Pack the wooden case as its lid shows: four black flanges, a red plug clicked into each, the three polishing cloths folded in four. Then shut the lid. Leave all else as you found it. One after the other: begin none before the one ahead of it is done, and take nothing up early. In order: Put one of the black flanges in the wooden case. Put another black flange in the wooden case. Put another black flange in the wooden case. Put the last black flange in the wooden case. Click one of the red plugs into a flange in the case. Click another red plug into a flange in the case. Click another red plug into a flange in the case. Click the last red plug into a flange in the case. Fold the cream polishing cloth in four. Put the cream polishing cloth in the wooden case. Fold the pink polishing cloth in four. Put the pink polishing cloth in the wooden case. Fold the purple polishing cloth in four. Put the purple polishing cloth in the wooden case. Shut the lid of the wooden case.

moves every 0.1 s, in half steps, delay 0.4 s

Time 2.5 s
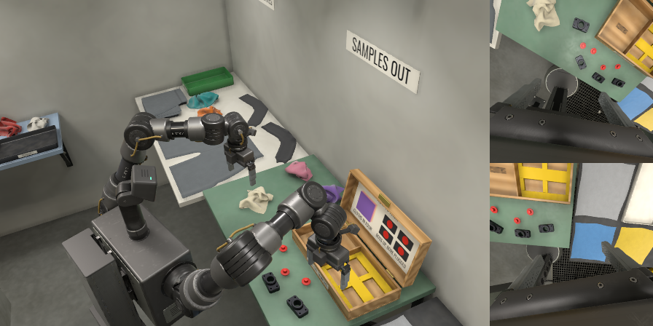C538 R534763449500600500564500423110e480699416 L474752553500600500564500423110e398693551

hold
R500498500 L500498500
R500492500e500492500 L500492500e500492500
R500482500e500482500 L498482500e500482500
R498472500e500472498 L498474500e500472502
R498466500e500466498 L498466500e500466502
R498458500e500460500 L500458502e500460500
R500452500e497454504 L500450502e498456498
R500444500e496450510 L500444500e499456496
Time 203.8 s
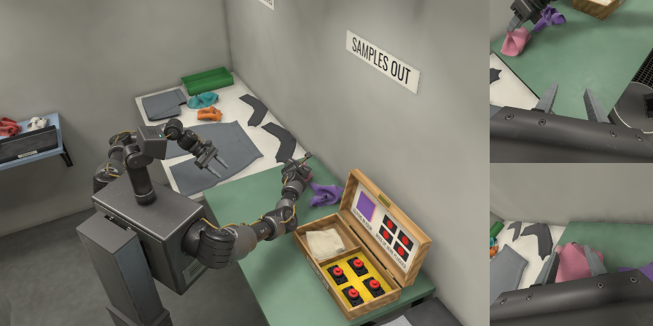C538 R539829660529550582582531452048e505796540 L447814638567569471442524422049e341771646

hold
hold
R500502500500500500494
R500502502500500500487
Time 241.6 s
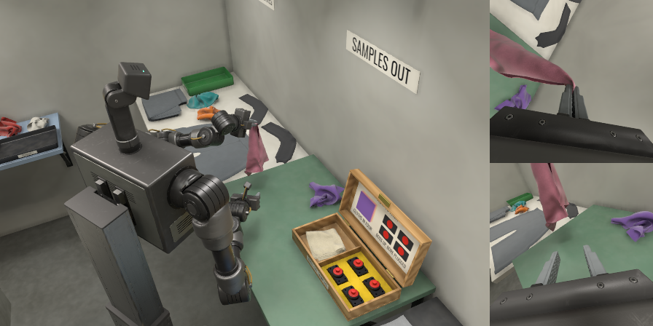C538 R480808592526541588596499472046e463796467 L488754643553550568531414539002e391755621

hold
hold
hold
R502498500500498500500 L500500500498498498500
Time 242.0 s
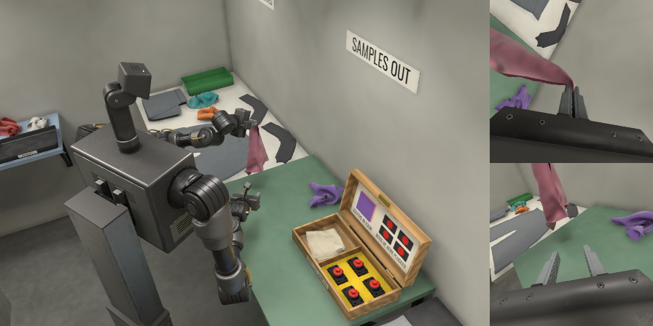C538 R480808592526541588596499472046e463796467 L488754643553550568531414539002e391755621

R504498503500496498500 L498500500496496497500
R507496505501492494500 L498500498495494495500
R511496506501486492500 L498500498491494490500
R517494507500480490500 L498500498488490488500
R523492510500476488500 L499502496486488486500
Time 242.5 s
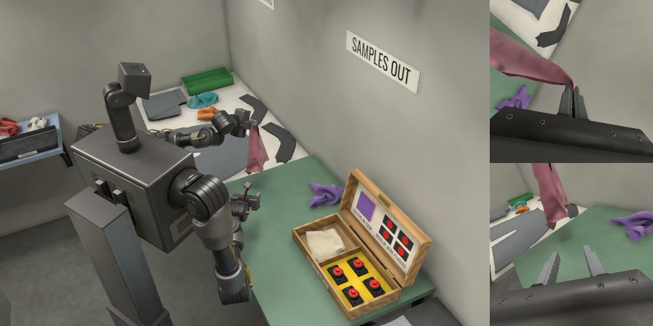C538 R480808592525541588596499473046e464796467 L488754643553550568530414541002e391755621

R526492512501474484500 L499500494487484484500
R526492512501472482500 L497502495485484481500
R527490511499470482500 L497500495483484481500
R527490511499470484497 L495502495481484483500
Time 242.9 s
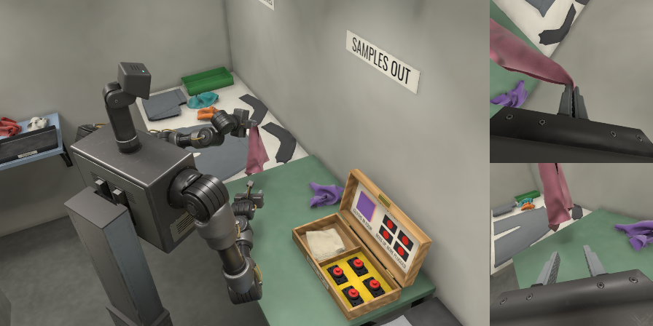C538 R483807594516539591599492486046e476794467 L487755642553552568520415549002e392755620

R527490511501470484500 L497500493483484483500
R527492511501468484500 L497502495483484481500e500500502
R527490511501468482500 L497502495483482481500
R527490511499470482500 L497500495483482481500
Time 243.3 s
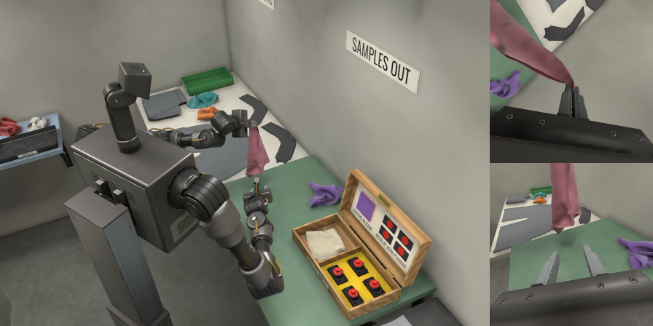C538 R489805597503537593598479506043e492788468 L487755641552553567503420560002e393754621

R527492511499470484500 L497500495483484481500
R527492511499470484500 L497502493483484481500
R527492511501470482500 L497502493483484481500
R527492511501470482500 L497500495483484481500
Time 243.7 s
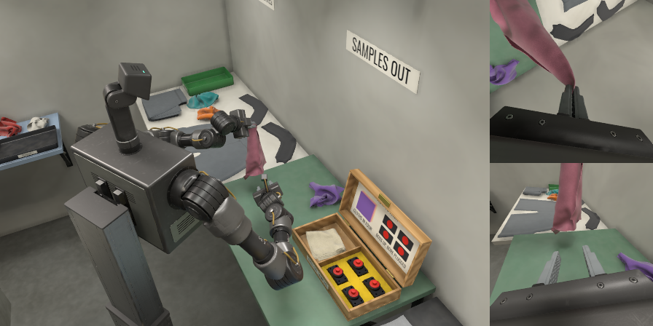C538 R494803599487538592591467526043e506781472 L486755640551554567485429569002e394753621

R527492509499470484500 L497500495481484483500
R527492509499470484497 L497502493483484483500
R525492508501472484497 L497500493485484483500
R523494508501474484497 L497500495487486484500
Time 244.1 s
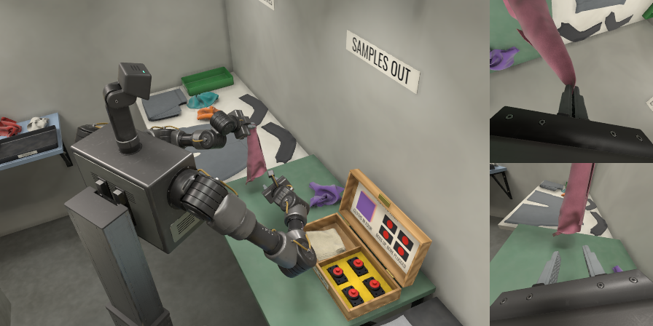C538 R500802601473540588578456544043e516773478 L486755639551555566468441574002e394752621

R519494505500478488497 L498500498486488486500
R515494505500484490500 L498500498489492490500
R510496502499490494497 L498500498493494493500
R506498503499494496500 L498498498497496495500
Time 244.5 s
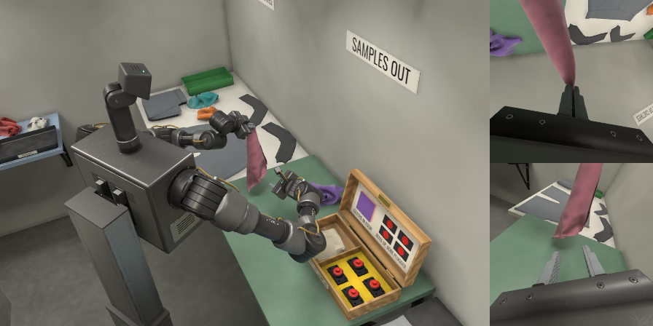C538 R505800603461544581562448558043e524765485 L485755638550557565454454576002e395751622

R502500500498496498500
hold
hold
R500500500
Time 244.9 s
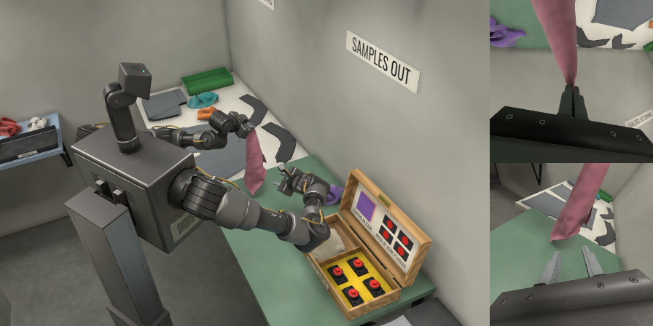C538 R508800603456546577554445564040e526760489 L485756637551558564448461576002e396751621

hold
hold
hold
hold
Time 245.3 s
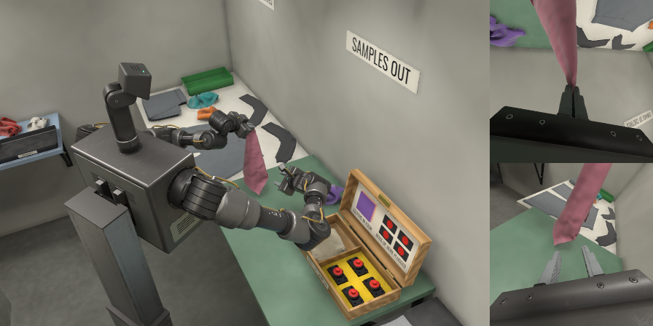C538 R508799603456547577554445564040e527760489 L485756637551558564447461576002e396751621

hold
hold
hold
hold
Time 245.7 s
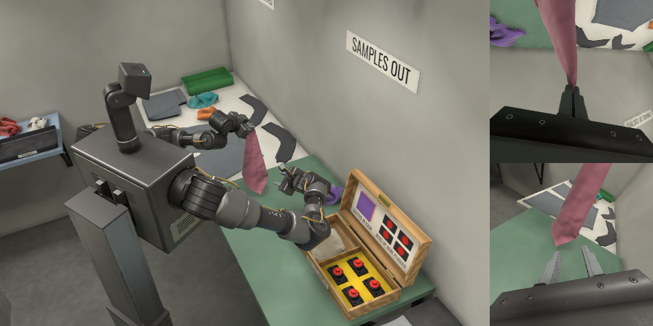C538 R508799604456547577554445564040e527760489 L485756637551558564447461576002e396751621

L500500500
hold
hold
hold
hold
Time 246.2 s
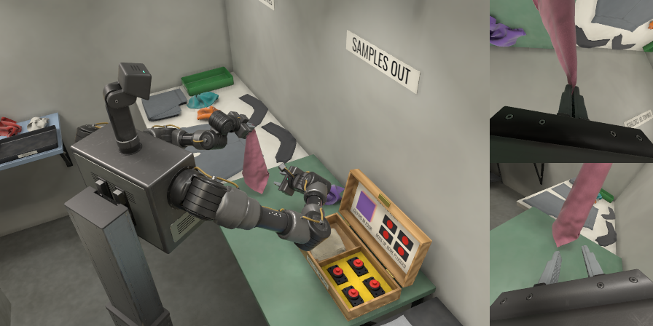C538 R508799604456547577554445564040e527760489 L485756637551558564447461576002e396751621

hold
hold
hold
hold
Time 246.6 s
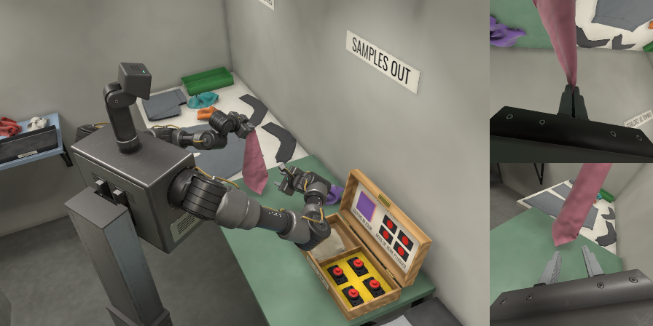C538 R508799604456547577554445564040e527760489 L485756637551558564448461576002e396751621

hold
hold
hold
hold
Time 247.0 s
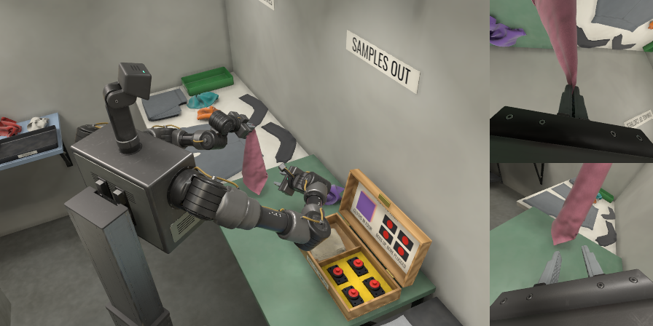C538 R508799604456547577554445564040e527760489 L485756637551558564448461576002e396751621

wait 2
R499500504500500502500
R501502508499500506500
R503504517498500512500
R504504525497500518500
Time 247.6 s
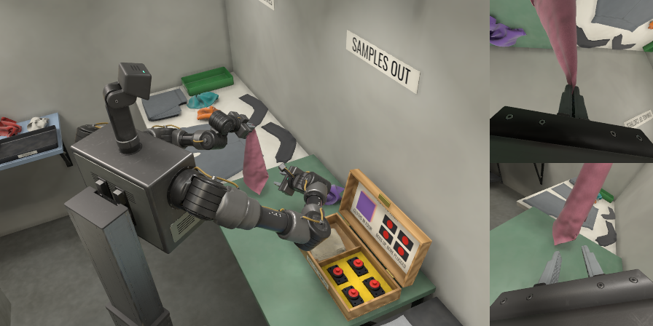C538 R508799604456547577554445564040e527760489 L485756637551558564447461576002e396751621

R504506535494500523500
R507508542493500527500
R507510546493500531500
R506510548493500531500
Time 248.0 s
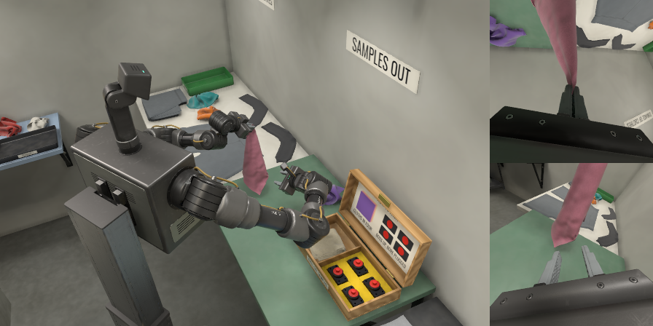C538 R508800607452544576558450565040e526760494 L485756637551558564447461576002e396751621

R502510549493500531500
R500510549491500531500e455440626
R493510552491502529500
R491504553494504525500
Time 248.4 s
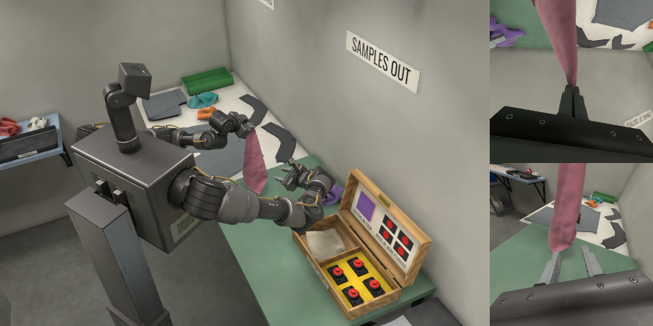C538 R510802616443536574566467567040e522755511 L485756637550558564447461576002e396751621

R487502544495502519500
R487504530496500513500
R489502518498500512500e466534498
R490502509e481528493
